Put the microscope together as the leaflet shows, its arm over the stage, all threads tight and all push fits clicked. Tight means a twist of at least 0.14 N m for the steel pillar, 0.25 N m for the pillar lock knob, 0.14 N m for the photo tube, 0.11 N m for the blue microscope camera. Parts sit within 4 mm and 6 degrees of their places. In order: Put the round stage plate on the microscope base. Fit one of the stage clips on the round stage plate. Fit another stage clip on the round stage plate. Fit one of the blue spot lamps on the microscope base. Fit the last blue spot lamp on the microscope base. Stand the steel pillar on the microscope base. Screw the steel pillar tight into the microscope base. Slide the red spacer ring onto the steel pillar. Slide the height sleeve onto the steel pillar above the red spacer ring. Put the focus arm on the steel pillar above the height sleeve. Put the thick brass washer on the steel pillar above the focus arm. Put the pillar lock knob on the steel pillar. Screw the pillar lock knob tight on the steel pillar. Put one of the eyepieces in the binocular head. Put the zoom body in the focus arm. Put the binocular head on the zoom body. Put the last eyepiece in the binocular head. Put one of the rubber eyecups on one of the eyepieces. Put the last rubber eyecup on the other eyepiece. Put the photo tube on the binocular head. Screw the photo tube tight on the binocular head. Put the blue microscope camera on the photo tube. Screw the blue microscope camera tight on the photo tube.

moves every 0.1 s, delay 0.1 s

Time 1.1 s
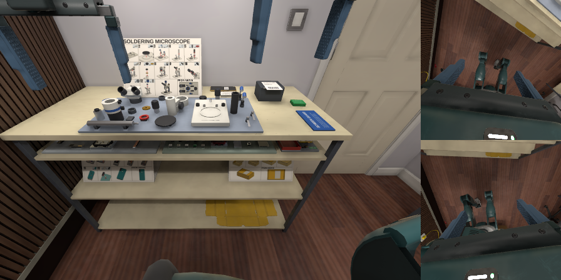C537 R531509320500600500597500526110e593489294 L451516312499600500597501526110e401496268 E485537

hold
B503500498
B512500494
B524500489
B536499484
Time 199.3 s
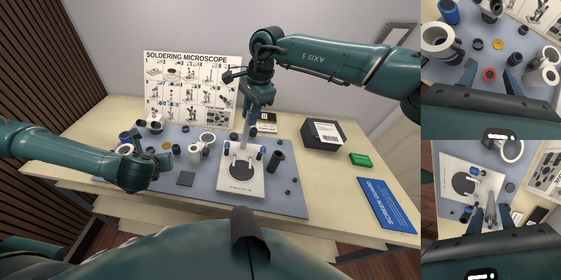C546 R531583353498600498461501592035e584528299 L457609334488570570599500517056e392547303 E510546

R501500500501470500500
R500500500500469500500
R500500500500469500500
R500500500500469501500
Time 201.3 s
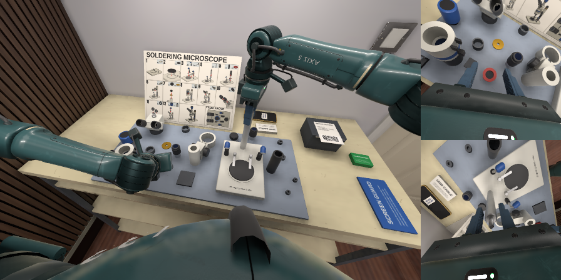C546 R532583353500600497458498409035e583532300 L457609334488570570599500517056e392547303 E510546

R500500500
R500499500500500500500
hold
hold
hold
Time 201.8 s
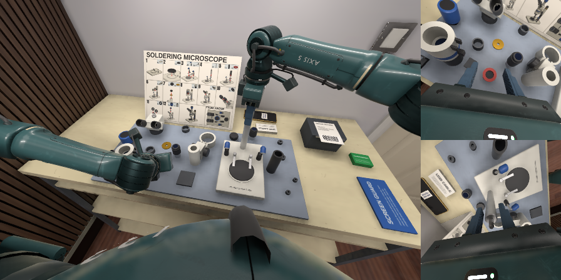C546 R532583353500600497463498407035e583532300 L457609334488570570599500517056e392547303 E510546

hold
R500500499500500500493
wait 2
R500500501500500500493
hold
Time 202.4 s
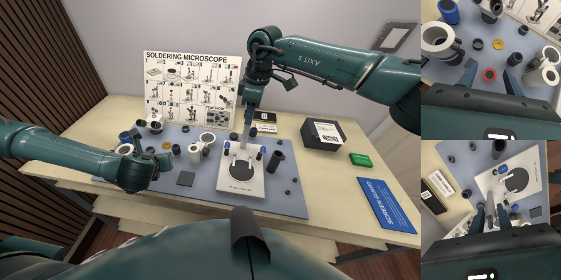C546 R532583353500600497463498407028e583532300 L457609334488570570599500517056e392547303 E510546

R500500500500500500493
hold
hold
hold
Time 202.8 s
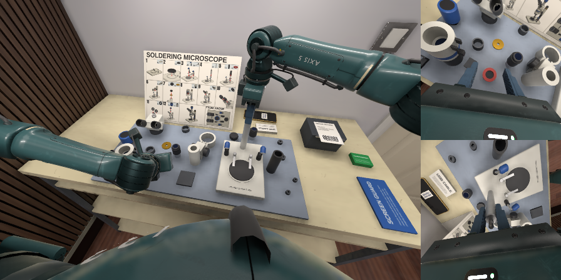C546 R532583353501600498463499407022e583532300 L457609334488570570599500517056e392547303 E510546

R500500500500500500500
hold
hold
R500500500500500500500
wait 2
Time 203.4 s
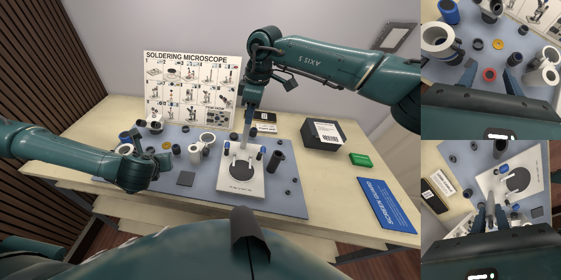C546 R532583353501600499463500407021e583531300 L457609334488570570599500517056e392547303 E510546

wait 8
R500500500500509500500
R500500500500525500500
R500500500500536499500
R500500500500539499500
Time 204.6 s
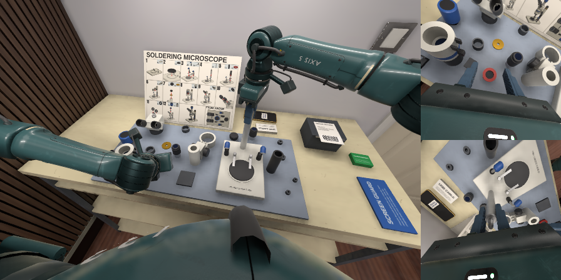C546 R532583353501600499442500419021e583531300 L457609334488570570599500517056e392547303 E510546

R500500500500539499500
R500500500499540499500
R500500500499540499500
R500500500500540499500
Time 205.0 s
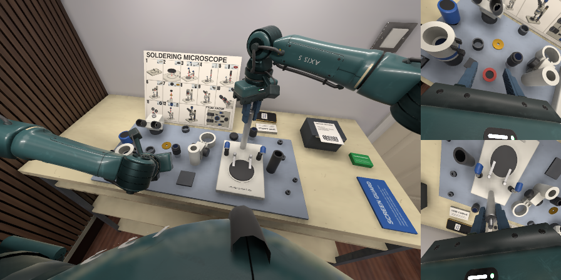C546 R532583353501600498406500465021e583531300 L457609334488570570599500517056e392547303 E510546

R500500500500540499500
R500500500500540499500
R500500500500540499500
R500500500500540499500
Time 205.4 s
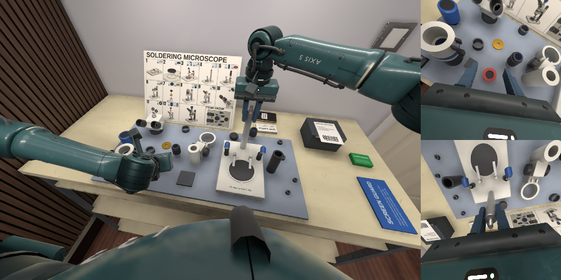C546 R532583353500600497403500524022e583531300 L457609334488570570599500517056e392547303 E510546

R500500500500485500500
R500500500500468500504
R500500500
hold
